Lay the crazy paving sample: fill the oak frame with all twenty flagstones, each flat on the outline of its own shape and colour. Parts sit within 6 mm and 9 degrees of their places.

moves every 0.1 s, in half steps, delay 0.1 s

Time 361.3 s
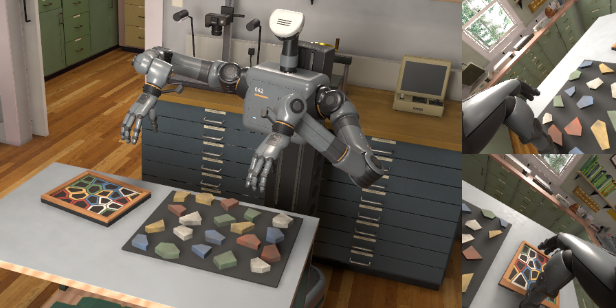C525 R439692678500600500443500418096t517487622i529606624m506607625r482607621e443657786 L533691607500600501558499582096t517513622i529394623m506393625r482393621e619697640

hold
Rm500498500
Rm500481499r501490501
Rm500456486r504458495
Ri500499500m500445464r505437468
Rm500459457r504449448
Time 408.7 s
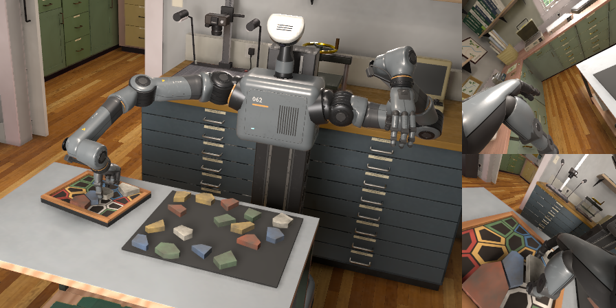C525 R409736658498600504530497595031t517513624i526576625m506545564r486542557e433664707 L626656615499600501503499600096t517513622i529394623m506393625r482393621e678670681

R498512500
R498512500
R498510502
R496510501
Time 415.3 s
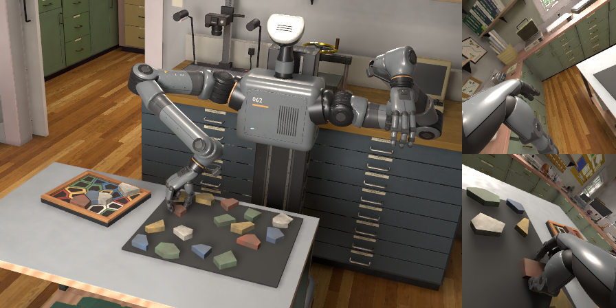C525 R471743649497600499406497465019t517521624i526569625m506544575r487540567e434654707 L626656615499600501503499600096t517513622i529394623m506393625r482393621e678670680

R500492500m500500497r500500497
R500482500t501507499m500500497r500500497
R500472500m500500497r500500497
R500464502
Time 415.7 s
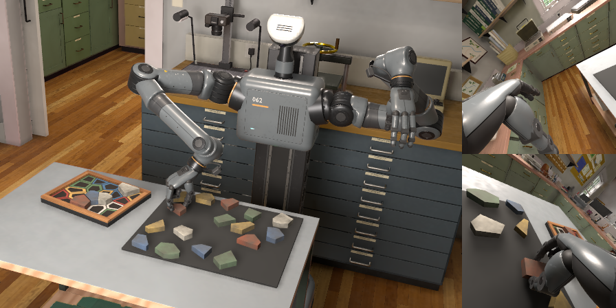C525 R471741649497600499406497466017t517523623i526569625m506544570r487540562e434653708 L626656615499600501503499600096t517513622i529394623m506393625r482393621e678670680

R496462501m500500497r500500497
R487464502500498500500
R467476502500496502500
R446488504500494502500m500500497r500501498
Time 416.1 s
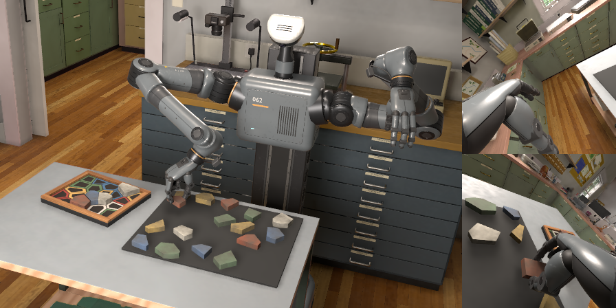C525 R470735650497600499406497465017t517523623i526569625m506544567r487540559e433649712 L626656615499600501503499600096t517513622i529394623m506393625r482393621e678670680

R422496506498492502500
R401498508498490502500
R388498510497490504500m500501499r500502499
R384498511495490503500
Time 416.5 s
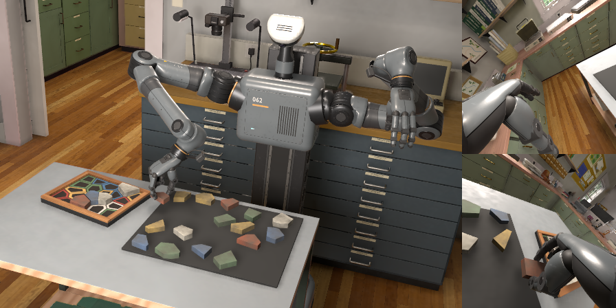C525 R454732651496600498409496460017t517523623i526569625m506544564r487541557e431647728 L626656615499600501503499600096t517513622i529394623m506393625r482393621e678670680

R382500511495488503500
R382500511495488503500
R384498509495488503500
R384498509497488504500
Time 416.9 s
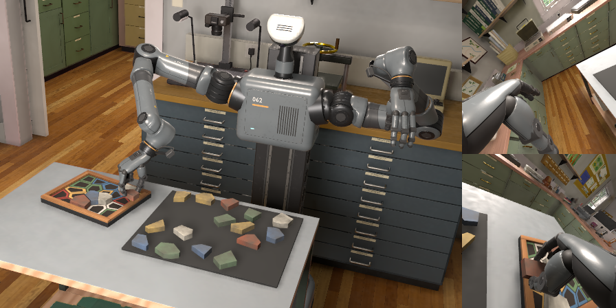C525 R428732653495600494413493452018t517523623i526569625m506545563r486543556e433646745 L626656615499600501503499600096t517513622i529394623m506393625r482393621e678670680

R384498509497490504500
R382498511495490503500
R386500509495488503500
R391500508495488503500
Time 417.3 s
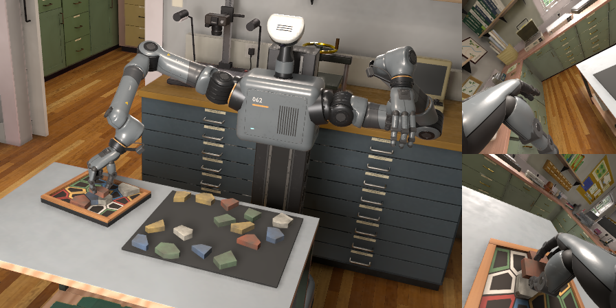C525 R403732655493599492417490445018t517523623i526569625m506545563r486543556e435645751 L626656615499600501503499600096t517513622i529394623m506393625r482393621e678670680

R405500507495490503500
R422502506495494503500
R444504504498496502500
R467508502498496502500
